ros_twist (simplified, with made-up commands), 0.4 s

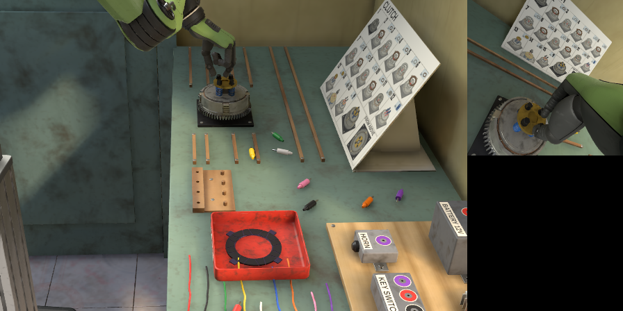R 356 -509 122, -7 -4 -100, -11 -99 5, 8, tips 19 30 125, 16 61 125, 7 44 74, -10 40 66. Base. Camera -1148 -604 814, 85 3 -53, 5 -100 3

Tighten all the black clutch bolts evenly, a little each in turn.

twist: {linear: {x: 0.034, y: 0.006, z: 0.001}, angular: {x: -0.19, y: 0.48, z: 1.93}}
gripper: {position: 0.007}
thumb: {thumb_x: -0.002, thumb_y: -0.001, thumb_z: 0.000}
index: {index_x: 0.000, index_y: 0.000, index_z: 0.000}
middle: {middle_x: 0.000, middle_y: 0.000, middle_z: 0.000}
ring: {ring_x: 0.000, ring_y: 0.000, ring_z: 0.000}
cmd_vel: {linear: {x: 0.000, y: 0.000}, angular: {z: 0.000}}
